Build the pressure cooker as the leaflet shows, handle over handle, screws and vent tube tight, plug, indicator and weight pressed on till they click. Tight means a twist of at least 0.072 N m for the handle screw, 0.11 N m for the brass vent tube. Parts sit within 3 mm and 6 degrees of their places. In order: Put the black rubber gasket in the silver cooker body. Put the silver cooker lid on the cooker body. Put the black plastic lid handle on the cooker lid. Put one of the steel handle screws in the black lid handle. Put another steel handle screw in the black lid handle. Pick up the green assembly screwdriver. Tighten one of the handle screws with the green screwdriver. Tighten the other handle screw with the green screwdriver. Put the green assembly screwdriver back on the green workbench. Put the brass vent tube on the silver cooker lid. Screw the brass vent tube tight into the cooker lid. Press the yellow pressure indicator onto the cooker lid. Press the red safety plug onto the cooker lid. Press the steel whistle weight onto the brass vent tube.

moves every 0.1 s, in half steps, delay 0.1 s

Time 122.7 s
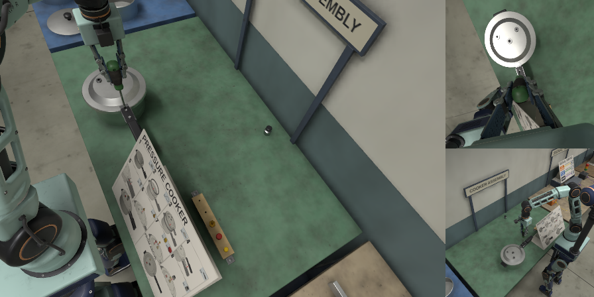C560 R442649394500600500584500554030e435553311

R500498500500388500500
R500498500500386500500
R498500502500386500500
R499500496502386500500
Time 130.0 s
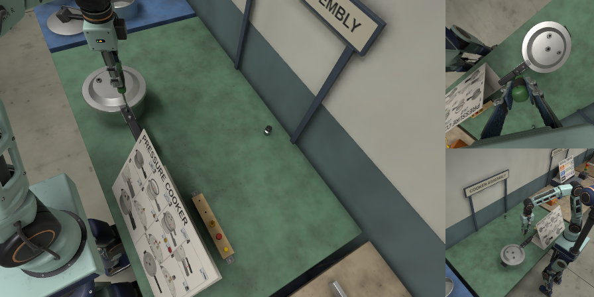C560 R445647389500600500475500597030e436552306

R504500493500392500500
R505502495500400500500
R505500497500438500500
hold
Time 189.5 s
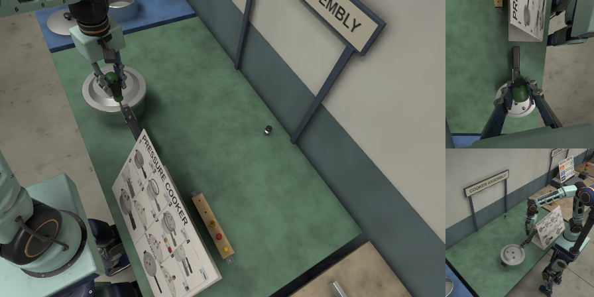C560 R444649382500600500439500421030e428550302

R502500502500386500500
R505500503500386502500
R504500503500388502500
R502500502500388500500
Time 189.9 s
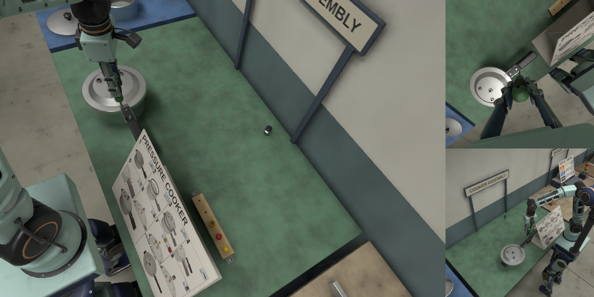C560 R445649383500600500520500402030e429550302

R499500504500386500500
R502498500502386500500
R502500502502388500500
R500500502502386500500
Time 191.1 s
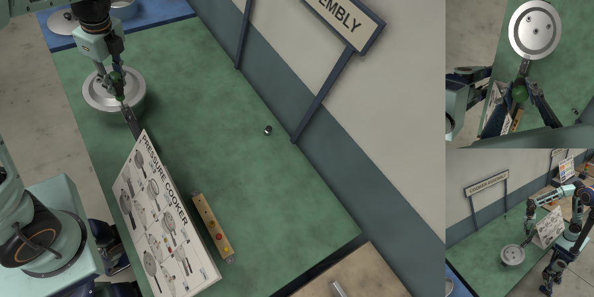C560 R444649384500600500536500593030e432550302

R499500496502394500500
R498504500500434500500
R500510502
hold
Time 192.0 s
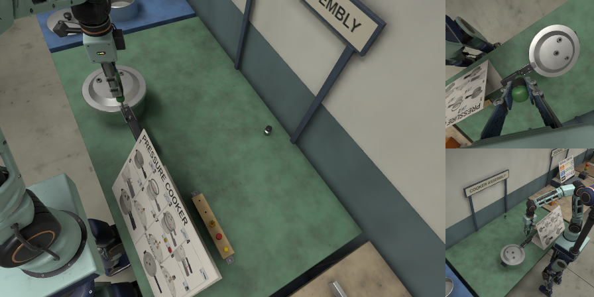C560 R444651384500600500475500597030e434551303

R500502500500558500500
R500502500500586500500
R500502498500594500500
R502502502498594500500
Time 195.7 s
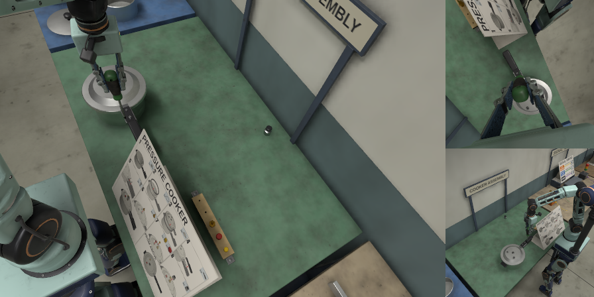C560 R443647383500600500407500462030e428550301

R503498503500388500500
R503500503500388500500
R502500502500388500500
R503500503500388500500
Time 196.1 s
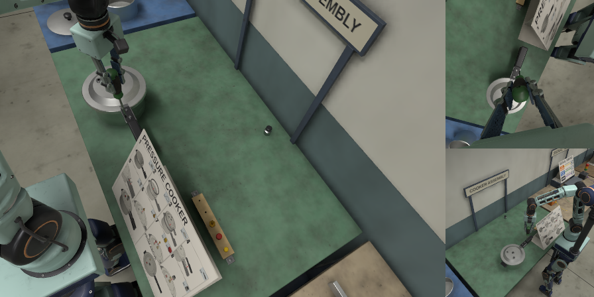C560 R444646383500600500458500409030e429550302

R505500505500386502500
R505500505500384502500
R502500502502388500500
R501500504502386500500
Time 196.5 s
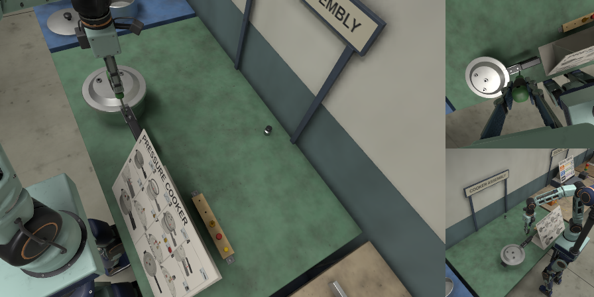C560 R445646384500600499551500414030e430550303

R501500506500386500500
R501500504500384500500
R499500504500386500500
R500500500502386500500
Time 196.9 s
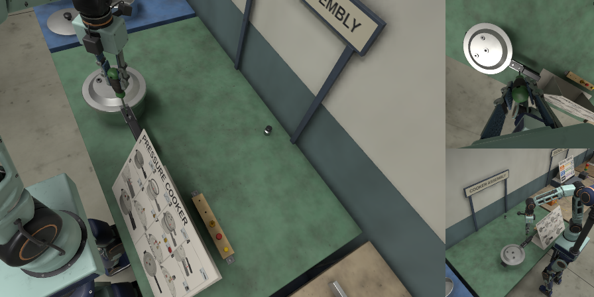C560 R445647385500600500598500482030e431550303

R500500502502388500500
R499500504500388500500
R499500504500386500500
R500500502500386500500
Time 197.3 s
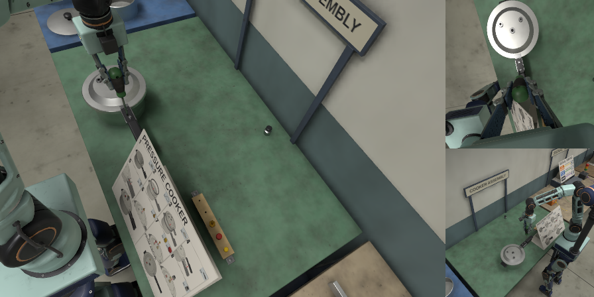C560 R445646386500600500577500564030e432551303

R502500498502386500500
R500500500502386500500
R500500502500386500500
R502500502500386500500
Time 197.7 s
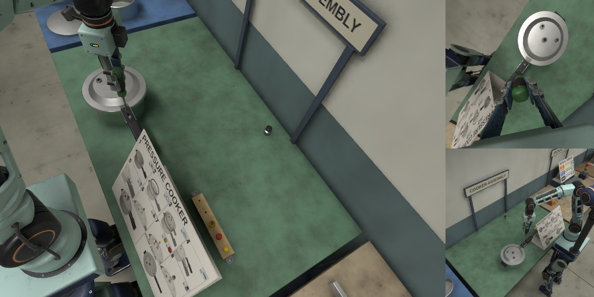C560 R445647386500600501501499600030e434551303

R502500502500388500500
R502498498502384500500
R502498498502394500500
R500500498502436500500
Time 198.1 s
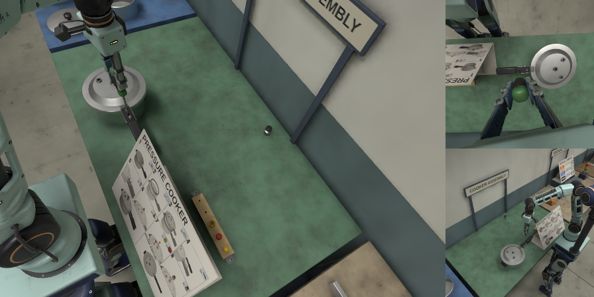C560 R446647386500600500425500566030e436551303

R500500500500478500500
hold
hold
R500500500500500500500
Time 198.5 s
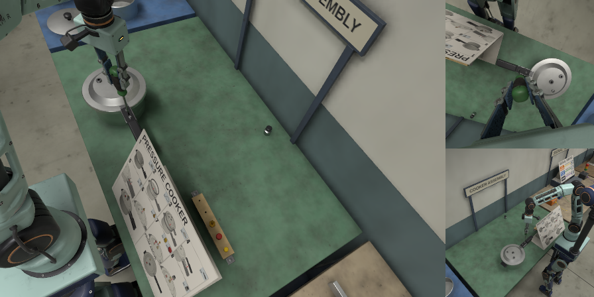C560 R446647386500600500409500541030e436551303

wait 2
R500504500
R500508500
R500508500
R500506498
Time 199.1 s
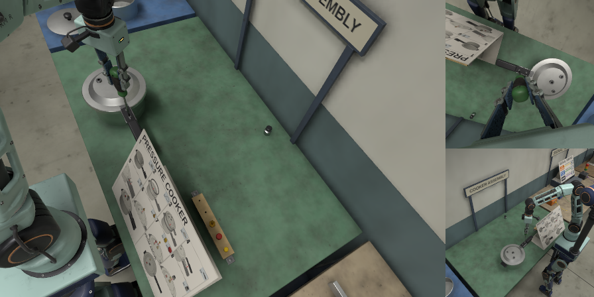C560 R446648386500600500409500541030e436551303

hold
hold
hold
R500500502500516500500
R500500502500546500500
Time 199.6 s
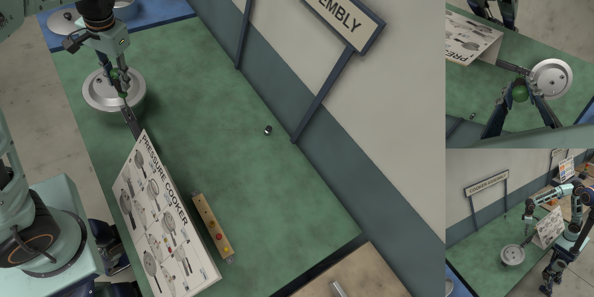C560 R446648386500600500409500541030e436551303

R500500502500568500500
R500502500500576500500
R499502504498576500500
R499502504498574500500
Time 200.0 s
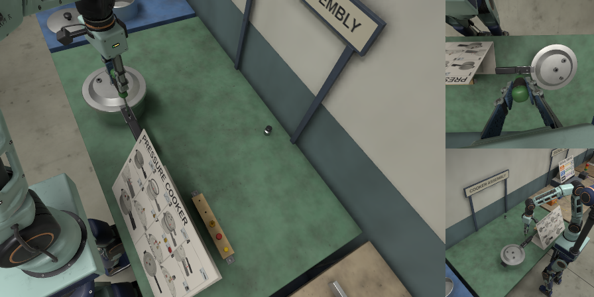C560 R446649386500600500436500577030e436551304

R502502500500574500500
R502502500500574500500
R502502502500574500500
R502502500500574500500
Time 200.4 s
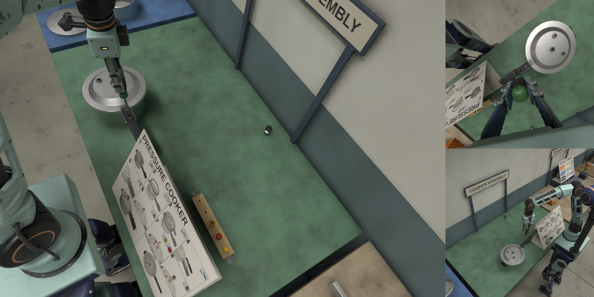C560 R446649386500600500487500599030e435551305

R502502500500574500500
R502502500500574500500
R502500500500558500500
R498500502500528498500
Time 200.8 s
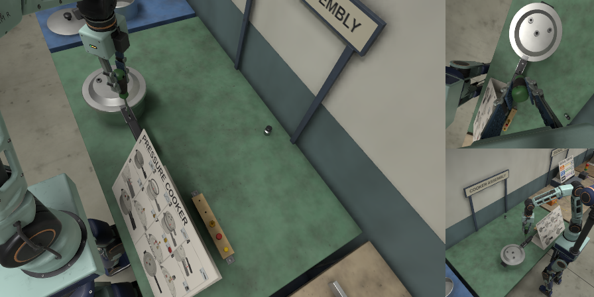C560 R446649387500600500542500591030e434551305

R498500502500506498500
hold
hold
R502500498502520500500
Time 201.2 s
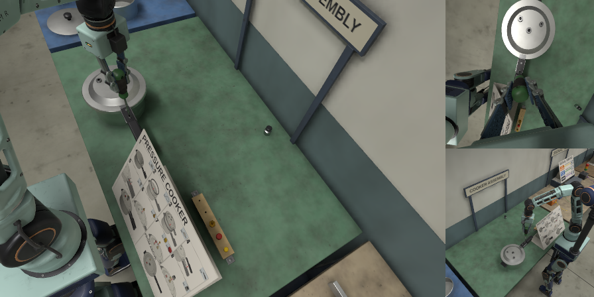C560 R446649387500600500553500585030e434551305

R502502500500558500500
R502502500500582500500
R498502500500588498500
R498502500500592498500
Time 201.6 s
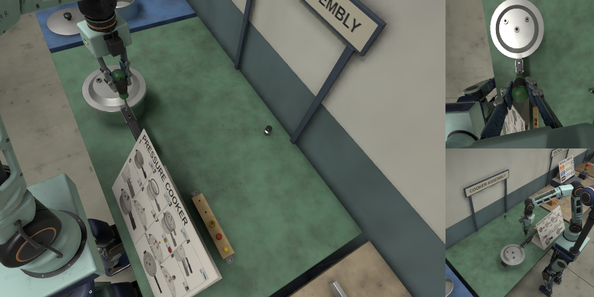C560 R446649387500600500575500566030e434551305

R502500500500592500500
R506502501500590502500
R502502500500590500500
R500500498500590498500
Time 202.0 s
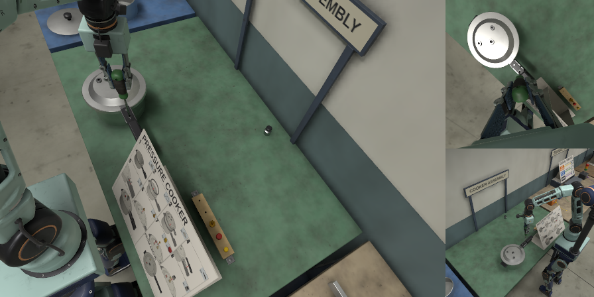C560 R447649386499600500600501494030e433551305

R500500498500590498500
R500502498500592498500
R503502503498590500500
R503500503498590500500
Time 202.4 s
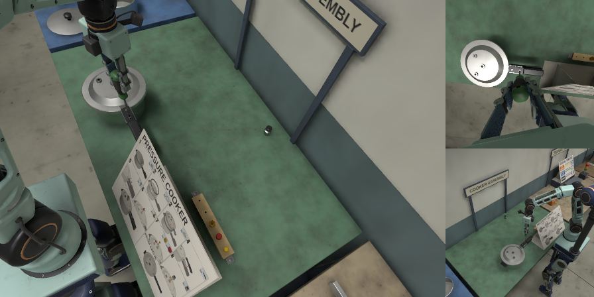C560 R447649386500600500573500432030e431551305

R500500498500592498500
R498502498501592496500
R501502496500592498500
R500500500498590498500
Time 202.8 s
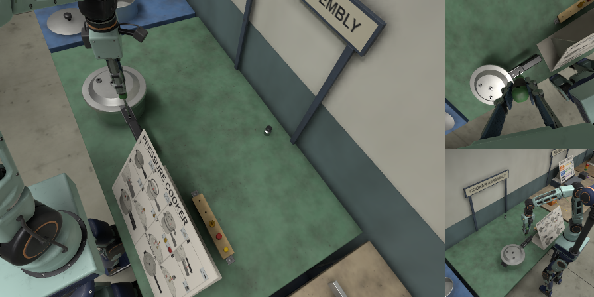C560 R447649386500600500514500401030e431551305

R500502500498592498500
R500502500498592498500
R500500498500588498500
R500500498500562498500
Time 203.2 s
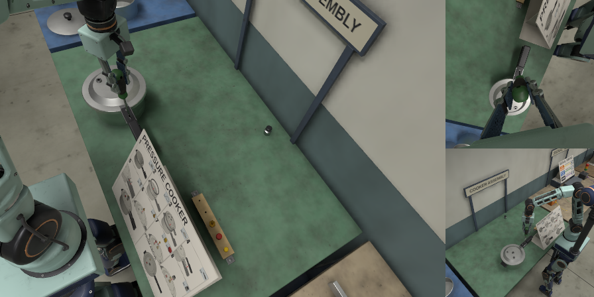C560 R446649386499600500447500415030e430551305

R500502500498528498500
hold
hold
R498494500
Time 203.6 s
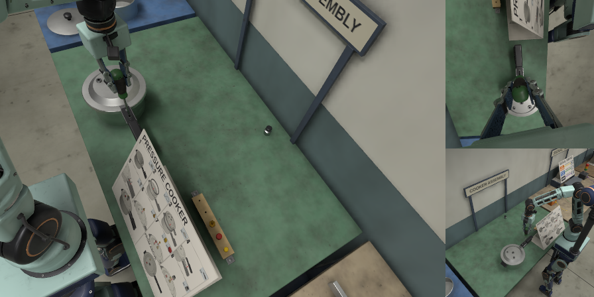C560 R446649386500600500425500433030e429551305

R500488500500492500500
R500490500500452500500
R498496500500410500500
R500500500500392500500
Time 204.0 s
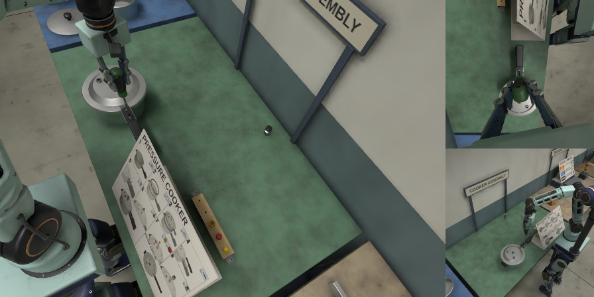C560 R446648386500600500437500423030e429551305

R500500500500388500500
R504500501502386502500
R502500500502388502500
R500500502500388500500
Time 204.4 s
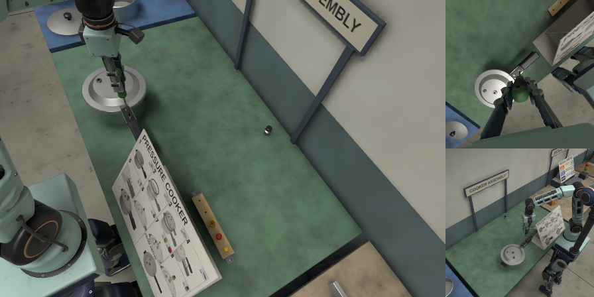C560 R446648386500600500516500401030e430551305

R500500502500388500500
R500498502500384500500
R500498502500386500500
R498500502500388500500
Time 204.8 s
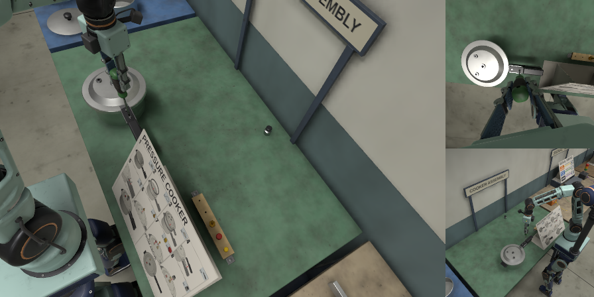C560 R447648386500600500585500448030e431551305

R498500498502388500500
R500500498502388500500
R498498502500384500500
R500500502500388500500
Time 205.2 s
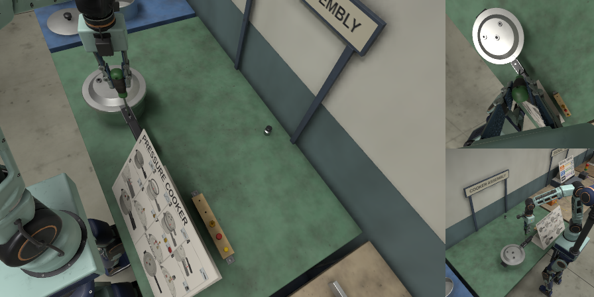C560 R446648386500600501595500530030e432551304

R500500502500388500500
R498498500500386500500
R498498500500386500500
R498500498502388500500
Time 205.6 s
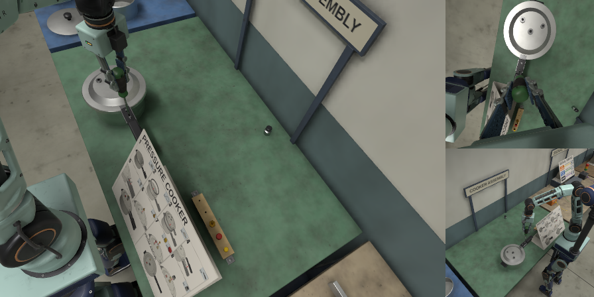C560 R446648387500600500549500587030e434551304

R502500498502384502500
R498500500500384500500
R500500500500394500500
R500506500500434500500
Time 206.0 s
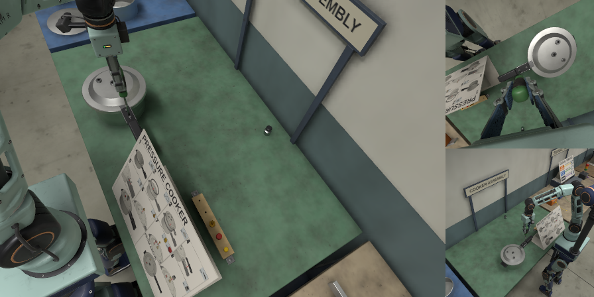C560 R446648386500600500456500590030e436551304

R500510500
hold
R498502500500500500500
hold
